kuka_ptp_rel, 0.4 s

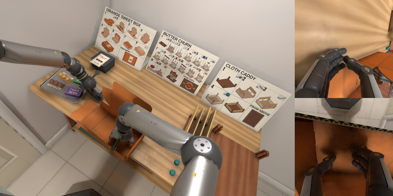R joints 87 4 -114 87 -62 -6 73, 494 38 22, 8 5 -100, -17 98 3, 40, tips 0 -29 145, 23 28 147, 0 28 146, -23 28 147. L joints 88 45 -132 65 -16 43 -141, 634 295 33, 13 -61 -78, -12 -79 60, 0, tips 0 7 144, 23 -2 146, 0 -7 147, -23 -2 145. Torso joints 766. Base. Camera 210 -106 828, 59 17 -79, 50 -85 19

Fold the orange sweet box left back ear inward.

R: PTP_REL {A1 0.05, A2 0.01, A3 0.04, A4 0.06, A5 -0.05, A6 0.02, A7 0.05}
L: PTP_REL {A1 -1.10, A2 1.82, A3 2.13, A4 2.78, A5 -3.51, A6 -3.23, A7 -2.72}
